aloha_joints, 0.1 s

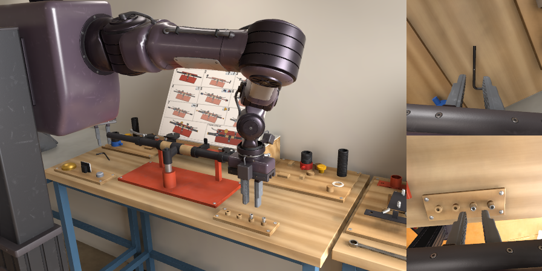R joints 106 92 -134 123 -65 -16 -62, 314 -377 62, 0 0 -100, -1 -100 0, 23. L joints 88 60 -113 85 -65 5 172, 487 367 53, -5 -7 -100, -83 56 0, 27. Torso joints 808. Base. Camera -479 -784 545, 78 54 -32, 55 -83 -5
[1.528, 1.042, -1.972, 1.490, -1.133, 0.091, 2.996, 0.24, 1.844, 1.604, -2.347, 2.141, -1.127, -0.281, -1.087, 0.21, 0.808, 0.000, 0.000, 0.000]

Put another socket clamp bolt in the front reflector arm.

[1.528, 1.042, -1.972, 1.489, -1.133, 0.091, 2.996, 0.24, 1.838, 1.599, -2.350, 2.137, -1.116, -0.283, -1.087, 0.21, 0.807, 0.000, 0.000, 0.000]
